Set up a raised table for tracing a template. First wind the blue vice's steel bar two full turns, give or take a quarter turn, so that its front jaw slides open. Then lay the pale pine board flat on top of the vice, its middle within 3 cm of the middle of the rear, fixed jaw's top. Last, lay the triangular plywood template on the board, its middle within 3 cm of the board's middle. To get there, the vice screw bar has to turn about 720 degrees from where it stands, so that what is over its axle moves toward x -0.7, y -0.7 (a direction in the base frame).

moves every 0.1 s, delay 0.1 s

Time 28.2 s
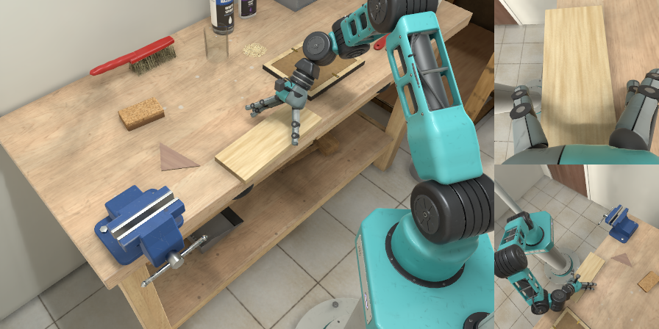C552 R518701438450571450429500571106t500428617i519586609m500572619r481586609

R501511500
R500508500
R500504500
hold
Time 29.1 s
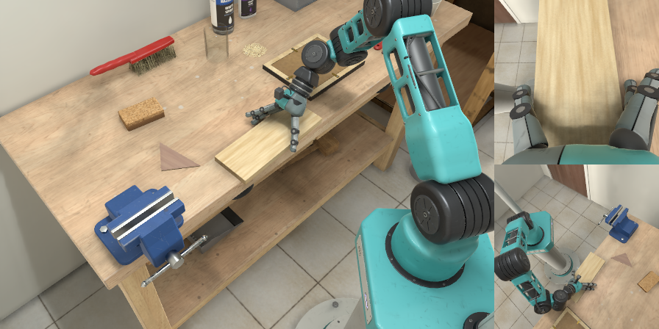C552 R518706438450571450429500571106t500436621i519584610m500562622r481584610

Rt500508503i500502499m500492503r500502499
Rt500516505i500501499m500473506r500501499
Rt500530506i500498502m500451503r500498502
Rt500537504i500495504m500441497r500495504
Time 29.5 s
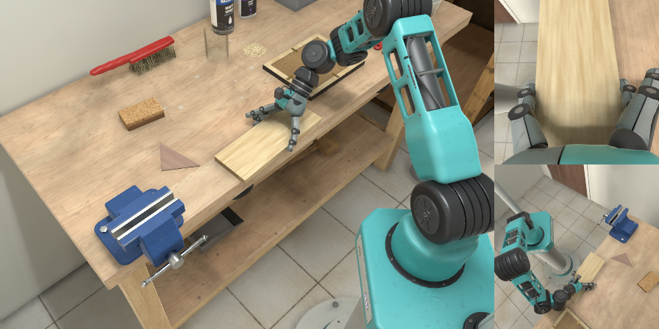C552 R518706438450571450429500571105t500439622i519584610m500560623r481584610

Ri500495504m500442497r500495504
Ri500495504r500495504
Ri500495504r500495504
Ri500494504r500495504
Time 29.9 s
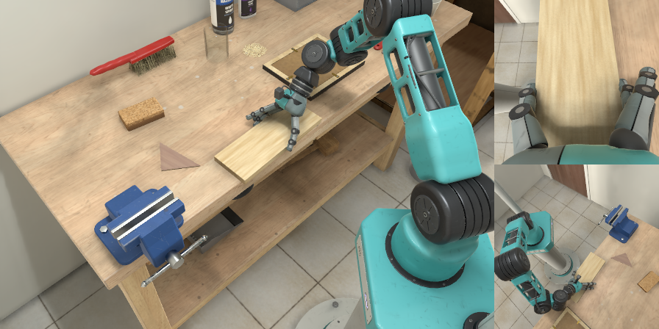C552 R518706438450571450429500571104t500440622i519579615m500559623r481581613

Ri500497502r500494504
hold
R500498500i500498501
R500494500
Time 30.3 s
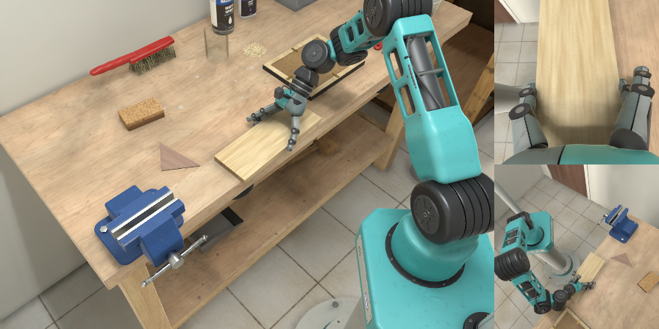C552 R518706438450571450429500571104t500440622i519575617m500559623r481579614

R500488499i500497502r500494504
R500482500i500497502r500494504
R500480500
R500481501i500499500
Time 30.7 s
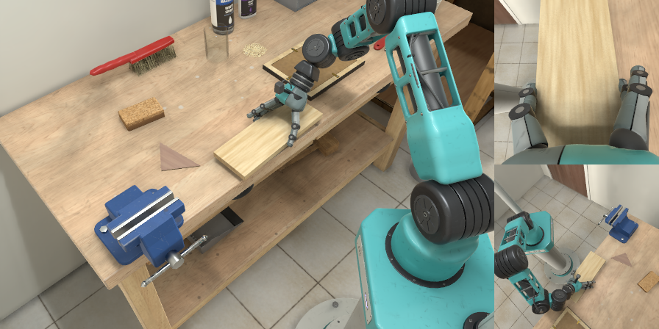C552 R518699438450571450429500571104t500440622i519571620m500559623r481575617

R500486501
hold
Ri500498501r500497502
Ri500496502
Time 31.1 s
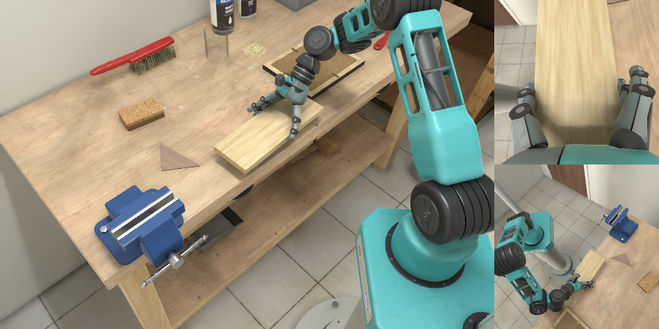C552 R518696438450571450429500571103t500439621i519571620m500558624r481574618

hold
R499494498500501500500r500498501
R496486494500503500500
R492477491500505500500
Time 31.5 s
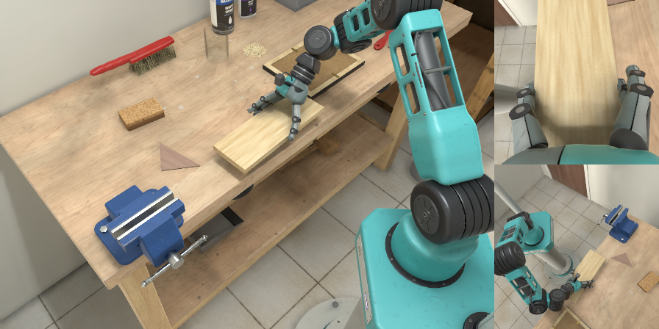C552 R517693437449571451431500572103t500439621i519567621m500557624r481574618

R490470489500506501500i500499500r500497502
R487464486500507501500
R483460481500508500500
R478460475499510500500
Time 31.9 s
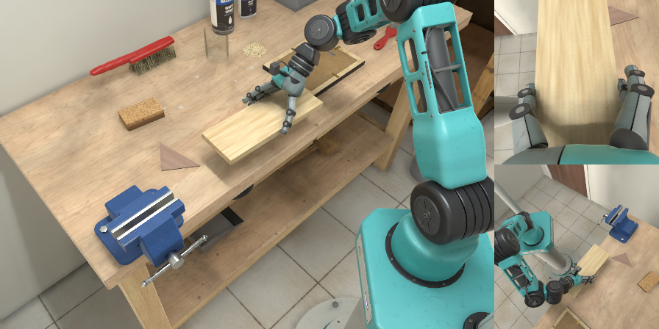C552 R511679431444571457439500579104t500439622i519566622m500558624r481574618

R474464470500513500500i500499500m500444497r500498501
R470472466500514500500
R467480463500514500500
R465488461500514501500r500496502
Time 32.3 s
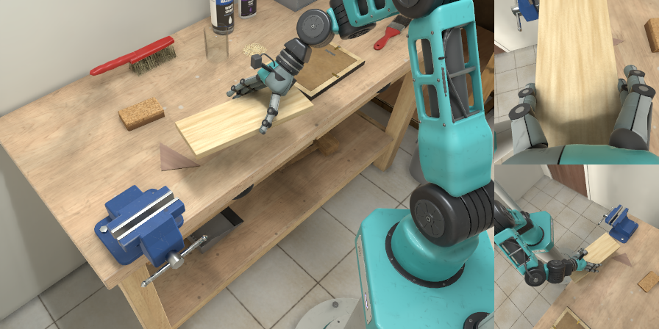C552 R498667417437571469455500590104t500439622i519565622m500558624r481574618

R465494460500514501500
R464497459500515500500
R464497459500515500500r500495502
R464497459500515500500
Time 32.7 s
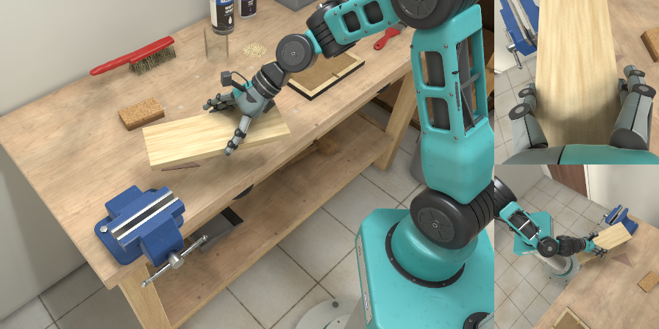C552 R483665400431571483476500597104t500439622i519565622m500558624r481572619

R464498459500514500500r500495503
R463497459500514501500
R464497460500515501500r500495503
R463497458500515500500t500538504r500496502
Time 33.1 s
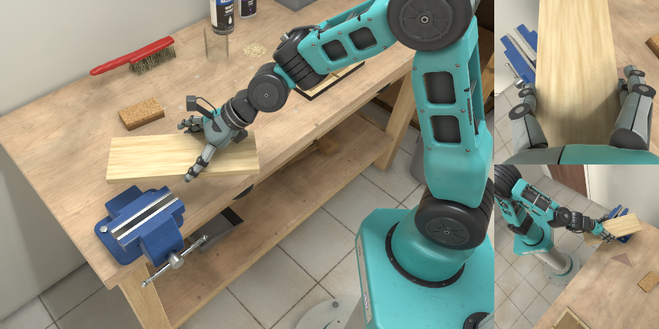C552 R467665383429571498497500600104t500439622i519565622m500558624r481571619

R464497459500514500500
R467500462500513501500
R470504465500512501500
R477511474500510500500r500495502
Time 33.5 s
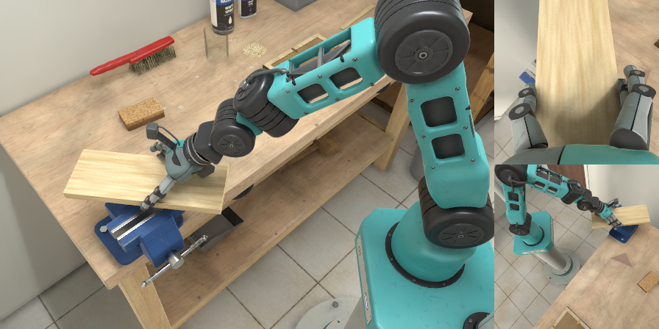C552 R454665369430570510515500599104t500439622i519565622m500558624r481570619

R486518484500506500500
R494519493
R498516498
R500510500
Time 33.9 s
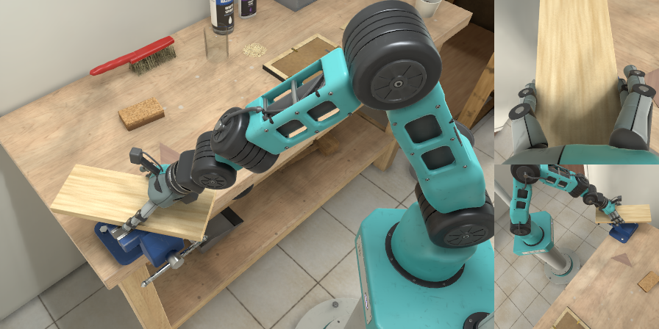C552 R448672363431570516522500597104t500439622i519565622m500558624r481569620

hold
R501500500
hold
hold
R500500500500501500500t500492498i500509496m500498502r500510494
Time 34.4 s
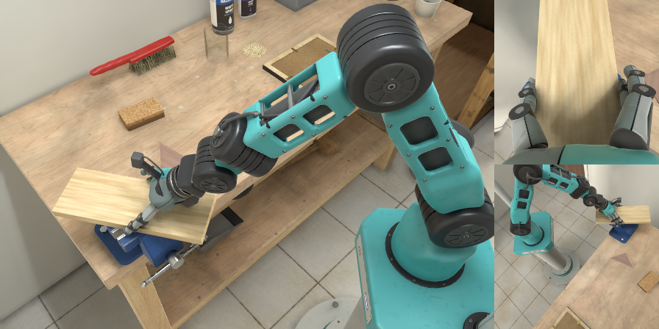C552 R448674363431570515522500598104t500439622i519565622m500558624r481569620

Rt500491497i500515492m500510497r500516489
Rt500491496i500516490m500513494r500516489
Rt500494496i500514490m500517491r500512490
Ri500510492m500510495r500507495
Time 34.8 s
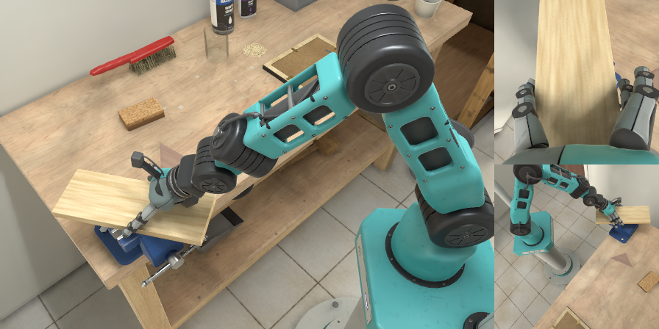C552 R448674363431570516523500597106t500431619i519579614m500567621r481583610

Rm500504499
Rt500498499i500503497m500499501r500501500
hold
hold
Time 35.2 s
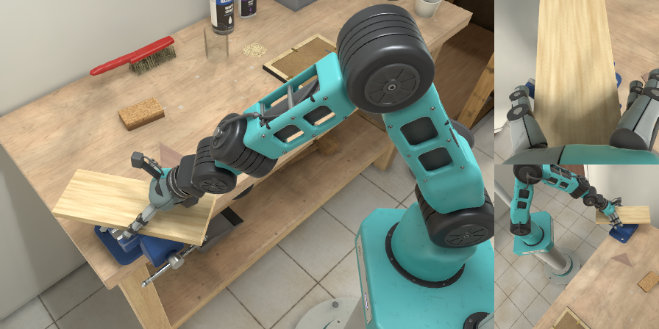C552 R448674363431570516523500597106t500427617i519587608m500573618r481589606

R500495500
R500488500
R500482500
R500479500
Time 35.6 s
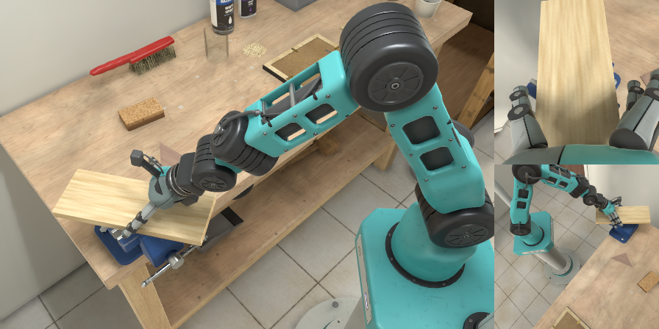C552 R448670363431570516523500597106t500427617i519587607m500572618r481587608

R500480500
R500484500
R499491500
hold
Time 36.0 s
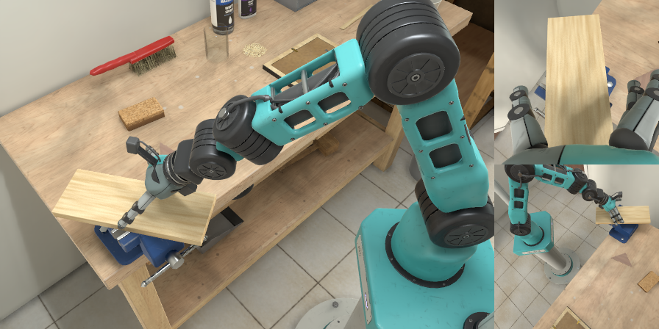C552 R448663363431570516523500597106t500427617i519587607m500572618r481587608

R500499500
hold
Rt500501500
Rt500502501i500497503m500499501r500497503
Rt500504503i500490509m500495503r500489509
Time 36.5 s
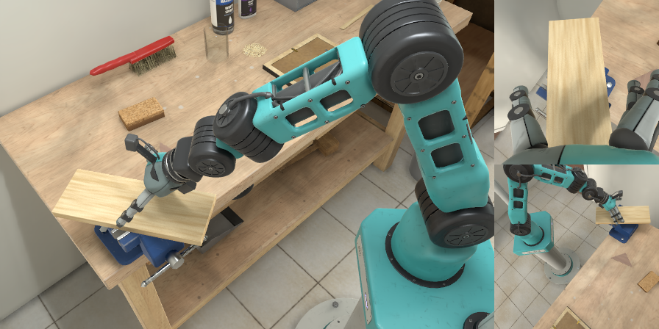C552 R448662363431570516523500597106t500428617i519587607m500572618r481587608

Rt500506504i500481514m500492504r500481513
Rt500507504i500482512m500492504r500482511
Rt500506503i500484509m500494503r500488507
Ri500491504r500492504
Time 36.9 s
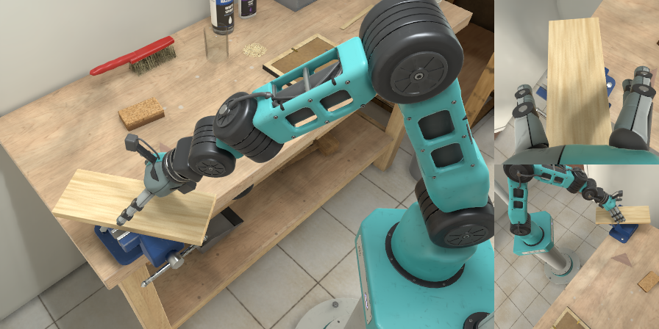C552 R448662363431570516523500597106t500433621i519570620m500565622r481569620

Ri500495502r500495502
Rm500499500
R500500502501499500500t500502500i500497500m500498499r500497500
R502502510501497500500t500506500i500494500m500495500r500494500
